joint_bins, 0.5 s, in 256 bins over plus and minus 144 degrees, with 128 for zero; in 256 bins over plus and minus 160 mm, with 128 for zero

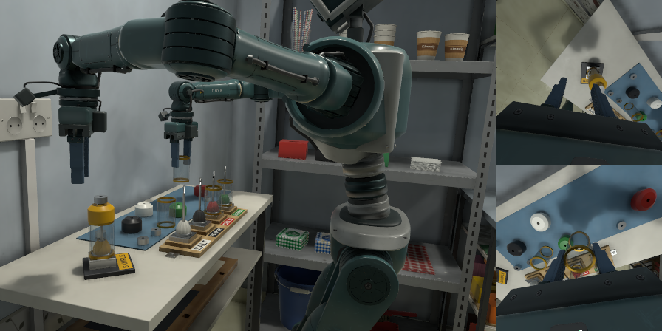R joints 91 26 -95 84 -89 85 -113, 511 -106 156, -1 0 -100, -16 -99 0, 49. L joints 109 65 -109 93 -82 88 -122, 469 386 213, 1 0 -100, 51 -86 0, 47. Torso joints 461. Base. Camera -21 978 369, 28 -94 -18, -96 -29 5

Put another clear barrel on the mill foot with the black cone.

131 120 131 133 131 131 142 99 128 128 128 128 128 128 128 109 128 128 128 128
